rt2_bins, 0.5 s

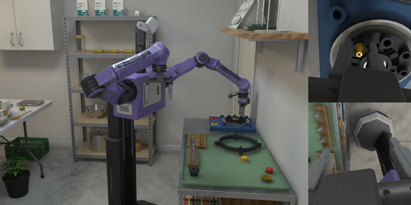R 345 -295 359, 0 0 -100, -81 -59 0, 94. L 515 560 77, 0 0 -100, 41 -91 0, 27. Base. Camera 1060 -1536 705, -50 83 -25, 86 51 0

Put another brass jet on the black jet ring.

0 128 128 128 128 128 128 0 123 115 151 128 127 124 181 128 128 128
